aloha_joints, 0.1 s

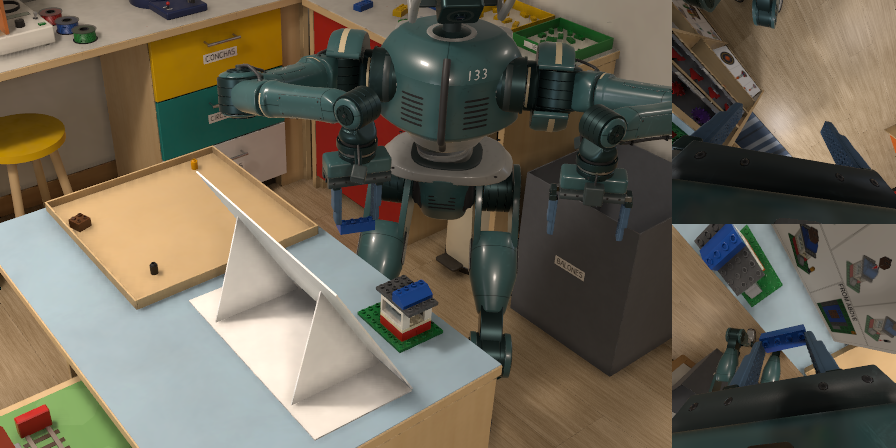R joints 103 30 -84 89 -78 103 36, 479 -122 174, -1 -1 -100, 42 -91 0, 56. L joints 108 65 -94 116 -77 98 -129, 393 282 132, 0 0 -100, 0 100 0, 110. Torso joints 271. Base. Camera 1854 100 1079, -82 -15 -55, -18 98 0
[1.893, 1.132, -1.638, 2.016, -1.350, 1.714, -2.244, 1.00, 1.805, 0.520, -1.470, 1.548, -1.365, 1.798, 0.633, 0.51, 0.271, 0.000, 0.000, 0.000]

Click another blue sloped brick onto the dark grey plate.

[1.893, 1.132, -1.638, 2.016, -1.350, 1.713, -2.245, 1.00, 1.804, 0.353, -1.481, 1.335, -1.397, 1.786, 0.451, 0.42, 0.271, 0.000, 0.000, 0.000]
